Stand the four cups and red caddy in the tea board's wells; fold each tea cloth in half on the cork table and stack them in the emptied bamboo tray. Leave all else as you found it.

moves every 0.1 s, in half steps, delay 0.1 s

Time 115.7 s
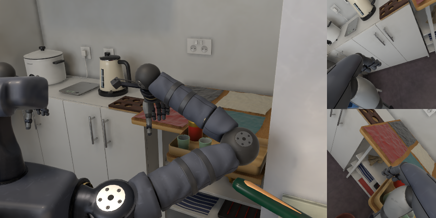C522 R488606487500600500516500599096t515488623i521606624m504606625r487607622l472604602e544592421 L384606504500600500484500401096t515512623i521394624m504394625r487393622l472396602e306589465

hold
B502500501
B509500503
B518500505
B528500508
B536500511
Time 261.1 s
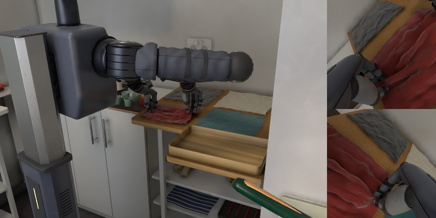C522 R524628571500600501534499594001t515533624i520547624m505552624r487547621l473549609e554558479 L481635590503600503436504423001t516461623i520444625m504445624r488448622l472446609e397584616

L498506496t500497499i500503499m500501500
Lt501492497i500506498m500502499
L498506498t501490497i500507498m500503499
Li500507498
hold
L498506496t501490496i500508497m500503499r500501500l500501500
hold
L498502496
L500498498t501490497
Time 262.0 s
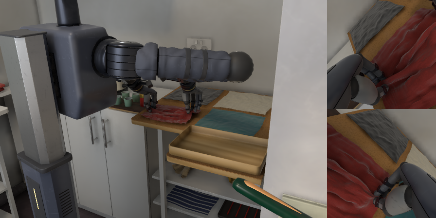C522 R524628571500600501534499594001t515533624i520547624m505552624r487547621l473549609e554558479 L481635590503600503436504423000t516459622i521445625m504446624r488449622l472448609e397584616

R500496500 L502488500498502502500
R500492502 L502478504498500504500
R502488506 L502472508498500504500i499509497m501504499r500501500
R504486508498500500500 L505466510l501501500
R505482510 L507464514498500502500t501490496
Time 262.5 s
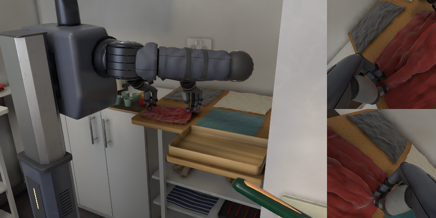C522 R525626572500600501534499594001t515533624i520547624m505552624r487547621l473549609e554556479 L481630591500600501436501423000t516459623i522445625m504446625r488450622l472448609e398581618

R507478512500500502500 L507466516496500502500m500504498r500501500
R507476514 L507468518t500489496
R507476514500500502500 L509470520498498498500e500478508
R507476514500500502500 L509470522498498498500
R509472518502500502500 L511470523498498498500
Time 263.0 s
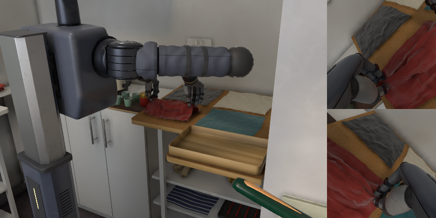C522 R526621575499600500534500594001t515533624i520547624m505552624r487547621l473549609e554553481 L483621596501600499436499423000t516459623i522445625m504446625r488451622l473449609e398576620

R511470521502500504500 L513472523
R513472523 L513474523498500498500
R513474525 L513474525498500498500
R513474525 L513476527
R513476525502500502500 L513476527500500498500
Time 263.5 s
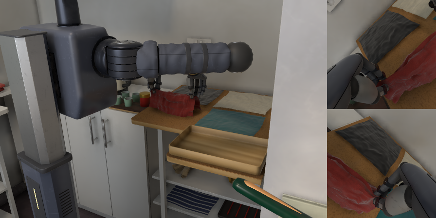C522 R529613581497600501534500594001t515533624i520547624m505552624r487547621l473549609e554550484 L487614602502600497437499422000t516459623i522445625m504446625r488451622l473449609e398572621

R515478527e499484516 L513478527
R515480525 L513480525
R511482523 L511482523498500498500
R509486518 L509486518
R507490512 L505492512
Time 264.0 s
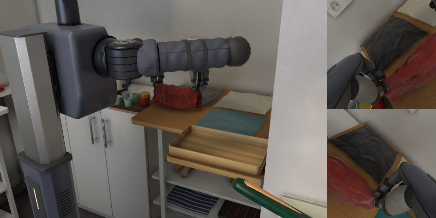C522 R533608587496600502534500594001t515533624i520547624m505552624r487547621l473549609e553547488 L490609608503600497437499423000t516459623i522445625m504446625r488451622l473449609e398569622

R504496506 L504496506
hold
hold
hold
hold
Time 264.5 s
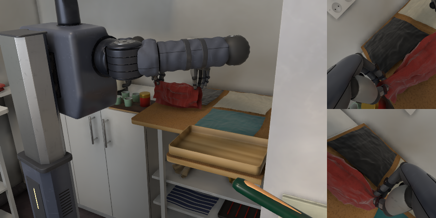C522 R534607589496600502534500594001t515533624i520547624m505552624r487547621l473549609e553547489 L491607610504600496437499423000t516459623i522445625m504446625r488451622l473449609e398569622

R500500500500500502500
hold
hold
hold
hold
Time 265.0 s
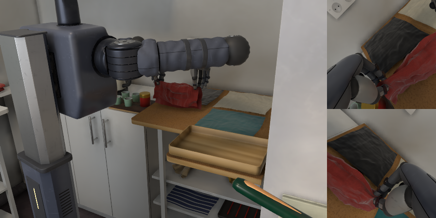C522 R534607589495600502534500594001t515533624i520547624m505552624r487547621l473549609e553547489 L491608610504600496437499423000t516459623i522445625m504446625r488451622l473449609e398569622

hold
hold
hold
hold
hold
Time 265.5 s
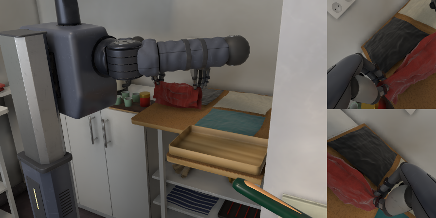C522 R534607589495600502534500594001t515533624i520547624m505552624r487547621l473549609e553547489 L491608610504600496437499423000t516459623i522445625m504446625r488451622l473449609e398569622

hold
R498502496 L498500496
R495504490 L494504492
R491510484 L493508486502500500500
R489514479502500498500 L491512482
R489518475 L487516475502500498500
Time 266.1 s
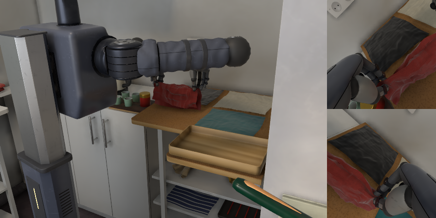C522 R532609586495600502534499594001t515533624i520547624m505552624r487547621l473549609e553548486 L489609608504600497437500422000t516459623i522445625m504446625r488451622l473449609e397570621

R487522473 L485520473e494508500
R485524473502500500500 L485522473502500498500
R485524473504500498500 L487522475504500496500
R487524473506500498500 L487524473504500496500
R487526473506500498500 L485526473504500496500
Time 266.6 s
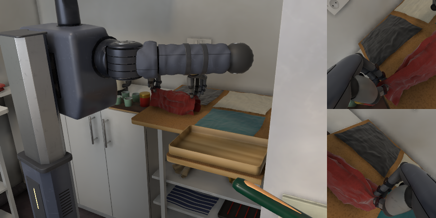C522 R529615579496600506534496594001t515533624i520547624m505552624r487547621l473549609e554553480 L486615601507600500437504422000t516459623i522445625m504446625r488451622l473449609e396574621

R487528475506500498500e501514476 L485526473504500496500
R485528475506500498500e501512476 L485526475504500496500
R485526473506500498500 L487526475504500496500
R487526473506500498500 L487526473504500496500
R487526473504500498500 L485526471504500496500
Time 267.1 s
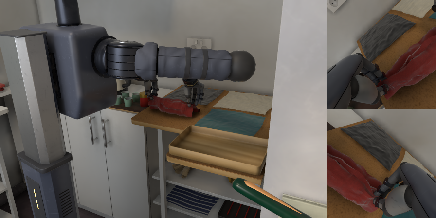C522 R525623572498599511534490594001t515533624i520547624m505552624r487547621l473549609e554557473 L482622594510599504437510423000t516459623i522445625m504446625r488451622l473449609e395580619

R485524473504500498500 L485526473504500496500
R485524473506500496500 L485524473506500496500
R485524471508500496500 L485522471506500496500e504516492
R484522469508500498500 L486522469506500494500
R486520469506500498500 L485520471506500494500
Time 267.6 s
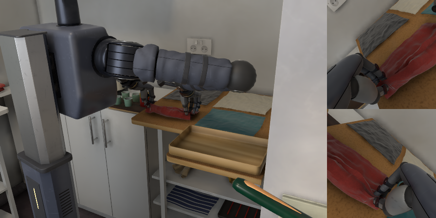C522 R521629565500598518534483593001t515533624i520547624m505552624r487547621l473549609e553563466 L479629586514598510438517423000t516459623i522445625m504446625r488451622l473449609e395585616

R487518473506500498500 L485518473504500496500
R487514477504500498500 L487514477
R491508484502500498500 L491510484502500498500
R493504490 L493506488
R496504494
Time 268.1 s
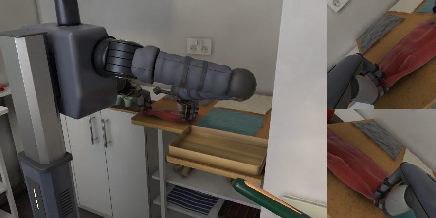C522 R518632559502598521533480592001t515533624i520547624m505552624r487547621l473549609e552566461 L476632581517598513438520424000t516459623i522445625m504446625r488451622l473449609e395590614

hold
hold
hold
R500500498t502515495i500493497m499501500r500502501l499502500 L500500498t500492497i499507498m500502499r500498500l499498500
R498500496t501504498i501507501m499509501r499511501l497510501 L498500496500500502500t500503499i499497499m500494500r499490501l499493501
R496500494496498500500t500492500i501520502m499517502r499518501l498520501 L496500492498500504500t499515501i500487500m500484500r500483500l499484501
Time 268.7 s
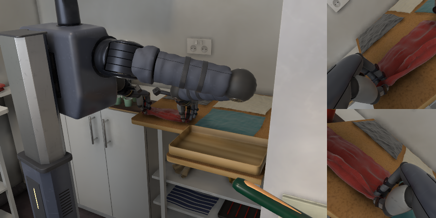C522 R518633559502598521533480592002t515534624i521547625m504555624r487551622l471552610e552566461 L475632580516598513438520424000t516459623i521444625m504445625r487448622l472446610e396590613

R494498492494498502500t500487500i500525501m500518501r500519500l500520500 L497500490496500504500t499519502i500483500m500482501r500482500l500482500
R495498490494498502500i500522500r501511499 L495500490496500506500t499517502r501489499
R493500486492498502500t500493501i500510499r501509499l501508499 L493500490496500506500t500508500m500495500r500491500l501492499
R493500486492498502500l501505499 L493500488494500506500t500503500r500495500l501495499e508498500
R493500488492498502500e504488504 L493500486494500506500e510498499
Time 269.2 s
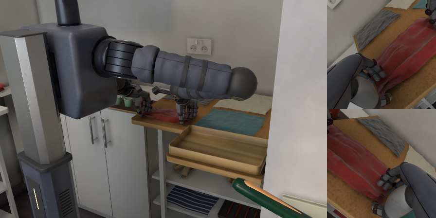C522 R517632555501599514532486594037t515521624i521573626m504572625r487572621l471574609e552565460 L474632577512599508437514423036t515478624i521427625m504428625r488428622l472427609e397590613

R493500488492498502500l501501500 L493498486496500506500
R491500486492498500500 L493498486496500506500
R491500484492498500500 L491500484496500508500
R491500484492498500500 L491500482498500508500
R491500484494498498500 L491500484498500506500
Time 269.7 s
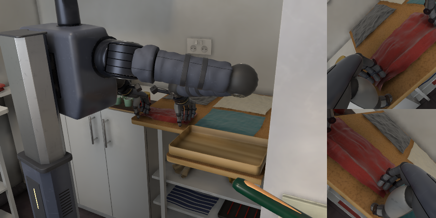C522 R514633551500600507530493595037t515521625i521573626m504573625r487573621l472575609e552562461 L471632573505600504437507423037t515479624i521427625m504428625r487427622l473425609e400591612

R493500486494498498500 L493500486498500506500
R495500490494498500500 L495500490
R496500494 L496500494498500502500
hold
L500500500500498502500
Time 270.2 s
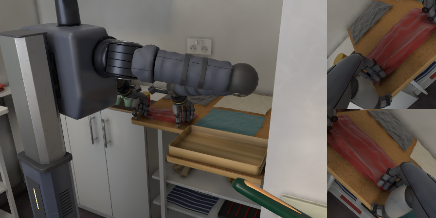C522 R513633548501600503529496596037t515521625i521573626m504573625r487573621l472575609e552562460 L470632570502600503437503423037t515479624i521427625m504428625r487427622l473425609e401592611

hold
L500500500500500500500
hold
R500498500
R500496500 L500496500
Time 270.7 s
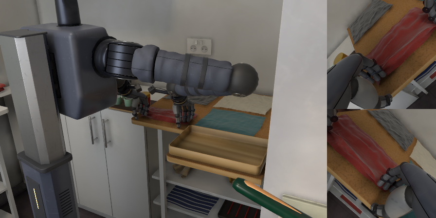C522 R513633548501600503529496596037t515521625i521573626m504573625r487573621l472575609e552562460 L470632570502600503437503422037t515479624i521427625m504428625r487427622l473425609e401592611

R500492502500498500500 L502492500
R502486502 L504486502500502500500
R502482504500498500500 L504484504
R505486512500498500500 L507486510500502500500
R509492520500496500500 L511492517500504500500e499482510
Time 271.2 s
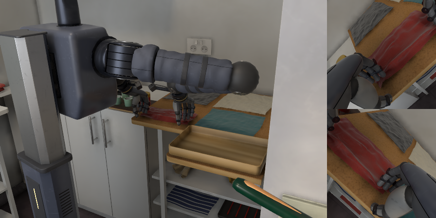C522 R514629550501600503527496596037t515521625i521573626m504573625r487573621l472575609e553560461 L471629571502600503436503423037t515479624i521427625m504428625r487427622l473425609e402591612

R509500520 L511500519
R507506516500498500500 L509508514
R504510508 L506510508
R502510502 L502508502
hold
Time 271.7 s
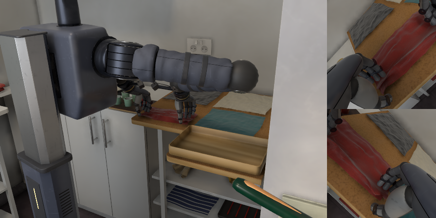C522 R516631553501600503526497597037t515521625i521573626m504573625r487573621l472575609e553561463 L473631574502600502435503424037t515479624i521427625m504428625r487427622l473425609e401589613

hold
R498500500 L500500500
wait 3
R500504500 L500504500
R500514500 L500514500
R500520500 L500520500
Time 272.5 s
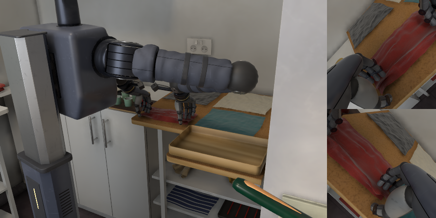C522 R515632553501600503526497597037t515521625i521573626m504573625r487573621l472575609e553562463 L473632574502600503435503424037t515479624i521427625m504428625r487427622l473425609e400590613

R500520502 L500518500
R500516502
R500510500 L500504500
R500508498
R502504498t501501500
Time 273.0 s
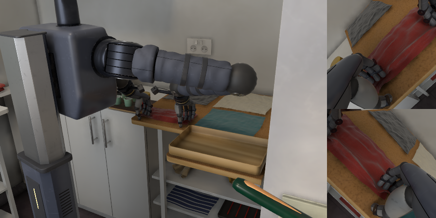C522 R515635553501600503526497597037t514521624i521573626m504573625r487573621l472575609e553563464 L473635574502600503435503424037t515479624i521427625m504428625r487427622l473425609e400591612

R502504500 L500502502
L500504502
Rt501501500
Rm500500501
Lt500499500
Li500501500
hold
Rt501509500i500491500m500491500r500492500l500492500 Lt500490500i500508500m500508500r500509500l500509500
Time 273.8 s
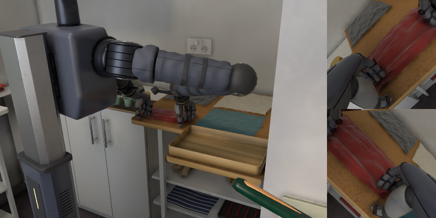C522 R515635553501600503525497597037t515521624i521573626m504572626r487573621l472575609e553563464 L473635574502600502435503424037t515479624i521427625m504428625r487427622l473425609e399591612

Rt501504499i500497499m500499499r500493500l500493500 Lt500496500i500501500m500501500r500506500l500506500
Rt501515497i500493498m500495498r500494500l500494500 Lt501485497i500507499m500503499r500505500l500505500
R502502500t502525492i499488496m500493497r500495500l500495500 Lt502473492i499513497m500506498r500504500l500504500
Rt503531489i499484496m500490498 Lt503468488i499517495m500509497
R500500500t502520492 Lt503478491m500508498r500503500l500503500
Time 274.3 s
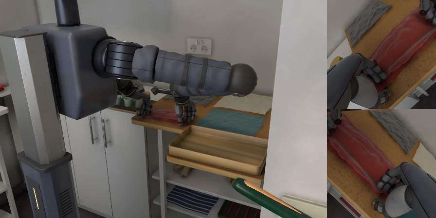C522 R515635553501600503526497597007t516541620i521561623m504564623r487564621l472566609e553563464 L474635575502600503435503424007t516459620i521438624m504435624r487435622l472434609e399591612

Rt501512495i500491497m500495499r500497500l500498500 Lt499515506i500496502m500499502
R498502498t501511496i500489497m500495499r500497500l500497500 Lt499514506i500496502m500497502r500503500l500502500
R500504500t501512495i500488496r500497500l500497500 L500502500t500500501i500504499m500501500r500504500l500503500
R500506500t501512495i499487496m501494499r500497500l500497500 L500504500t502479491i500512496m500506498l500504500
R500508500t501510496r500497500l500497500
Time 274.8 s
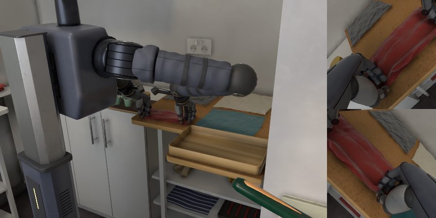C522 R515635553501600504526496597000t517547619i521560624m504560624r487559621l472561609e553563464 L473635574502600503435503424003t516458621i521442624m504438624r487440622l472438609e399591612

R500500500t500509497i499488497 L500500500t499507503i500497501m500498501l500501500
Rr500498500l500498500 Lt500499500i500503499m500500501r500501500
Rt501510496i500487496m500494498r500498500 Lt501490496i499509497m501503499l500501500
Rt501511496r500498500l501498500 Lt502483492i499511496m501505498
Rm500494498 Lm500505498r500501500
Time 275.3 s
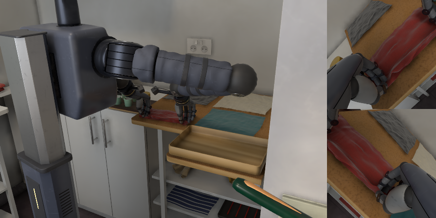C522 R515635553501600504526496597000t517546620i521560625m504559625r487556622l472558609e553563464 L473635574502600503435503424000t516453620i521442624m504440624r488442622l472440609e399591612

Rt500508497i499489496m500495498r500499500 Lt502490496i500509497m500504499l500501500
Rt499505499i499490497r500499500l500499500 Lt501497499i500506498m500503499
Lr500501500
Rt500504499r500499500 Lr500502500l500501500
R500506500m501495498r500499500l500499500 L500502500t500498500i500506499m500502500
hold
hold
Lt500497499i500506498m500503499r500501500l500501500
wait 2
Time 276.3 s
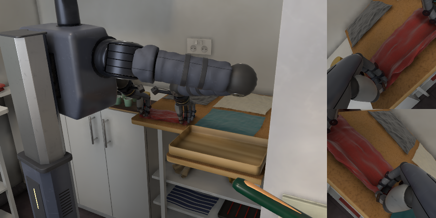C522 R515635554501600504526496597000t517545621i521560625m504559625r487554622l473555609e553563464 L473634574502600503435504424000t516450620i521443625m504442624r488445622l472443609e399591612

hold
L500500500t500498499i499505498m500501499r500499500
L500500500500500500500t499508502i499498500m500496501r500493500l500494501
L500496500t499522504i500489501m500489501r500487500l499488501
L500494502t499527504i500485501m500486501r500484500l500485500
L502490502502500498500l501490499
L502490504i500494500l501493499
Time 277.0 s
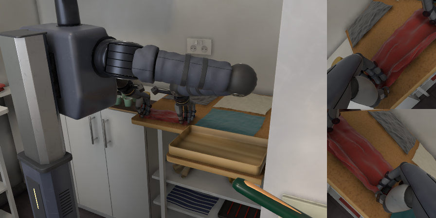C522 R515635554501600504526496597000t517545621i521560625m504559625r487554622l473555609e553563464 L473634575502600503435504424027t515473624i521431625m504430625r488431622l472430610e400590612

L502492504502500498500
L504496504504500496500
L504498504
L504500504502500498500
L504500506504500498500
